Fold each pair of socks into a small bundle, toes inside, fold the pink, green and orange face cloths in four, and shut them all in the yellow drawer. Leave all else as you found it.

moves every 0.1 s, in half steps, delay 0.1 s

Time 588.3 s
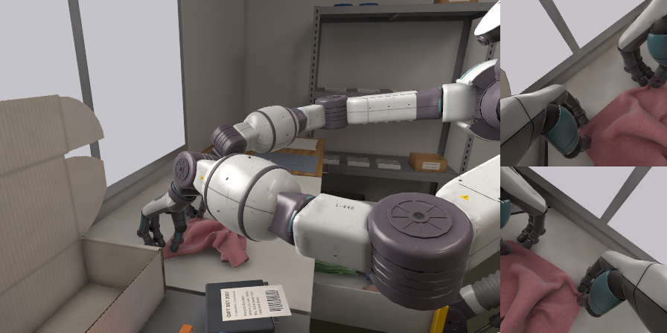C519 R461616476508600498402508519000t524551651i531572654m506568653e577544537 L449615426501600500594499466021t521462652i530421654m506420654e556560337

L503510497t500500501i500504500m500504500
L505510497t500499501i500505500m500505500
L505510497t500499501i500505500m500504500
L506510498t500499501i500505500m500505500
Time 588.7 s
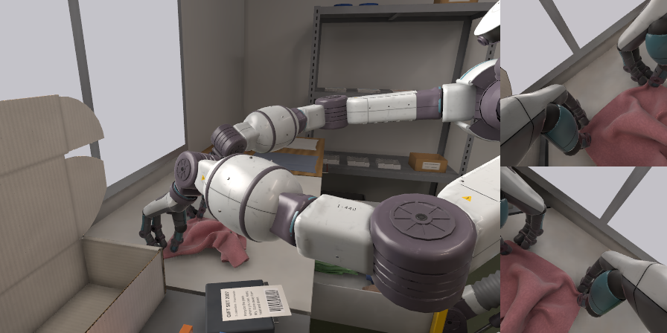C519 R461616476508600498402508519000t524551651i531572654m506568653e577544537 L450615426501600500594499466013t522458652i530425655m506425655e556560336

L504510499t500498501
L504512499t500498501i500504500m500505500
L505512497t500497501i500505500m500506500
Lt500496500i500506499m500506499
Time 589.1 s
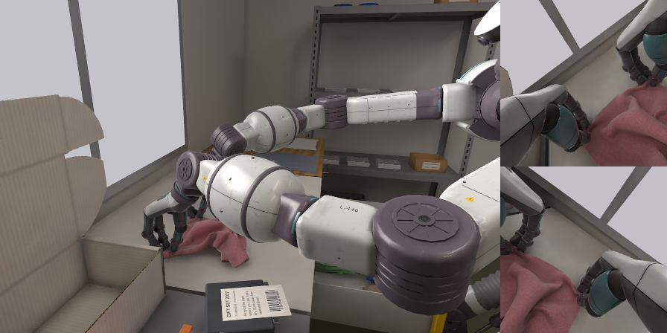C519 R461616476508600498402508519000t524551651i531572654m506568653e577544537 L451615426501600500594499466004t522454653i530429655m506430655e557560336

L503512497t500496500i500507499m500507499
Lt499498500i500507499m500507499
Lt499501500i500507499
Lt500495498m501503498
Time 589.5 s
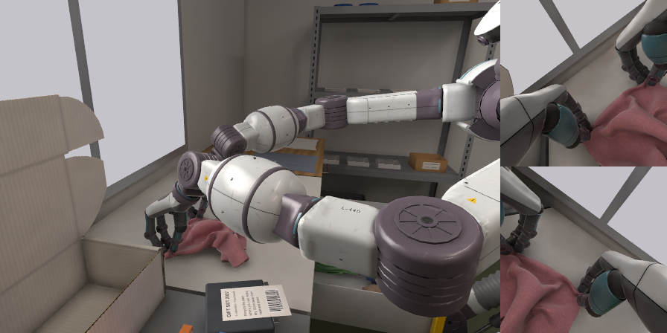C519 R461616476508600498402508519000t524551651i531572654m506568653e577544537 L451615425500600500594499466000t522452654i530434655m505435656e557560335

Lt501485495i499510496m501506497
Lt502475491i499515493m501509495
Lt502473489i499516492m501511494
hold
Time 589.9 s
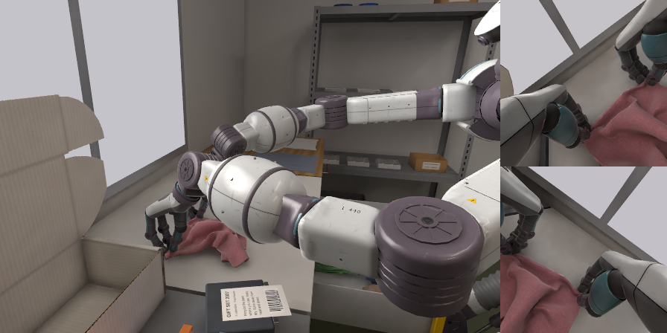C519 R461616476508600498402508519000t524551651i531572654m506568653e577544537 L451615425501600500594499466000t522450653i530438654m506435655e557560335

Lt503474489
Li498515493
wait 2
R500498500 L500506500
R502492501501498502500 L502498501
R504484501t501521492 L503490503500502500500e497488497
R505478503501498502500 L505480505500504500500
R507472502501496502500m500494497 L507472504500504500500
